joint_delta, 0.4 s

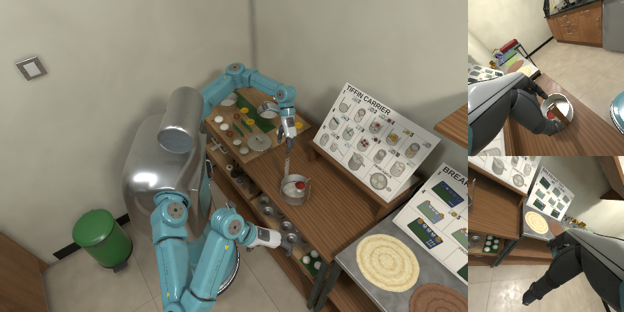R joints 64 75 -15 140 81 -102 53, 401 -313 1052, 0 0 -100, 100 0 0, 96, tips 15 -12 123, 21 106 124, 4 106 125. L joints 107 58 -88 105 118 -64 -19, 478 182 978, -20 -9 -98, -41 91 0, 36, tips 15 -11 125, 15 -82 125, 6 -44 74. Torso joints 225. Base. Camera 393 -703 1947, -10 65 -75, 99 5 -9

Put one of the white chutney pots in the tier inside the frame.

R500500499500499500500500t500500500i500500500 L432652510592543461347501t500501500i500500500m500500500 B500500500
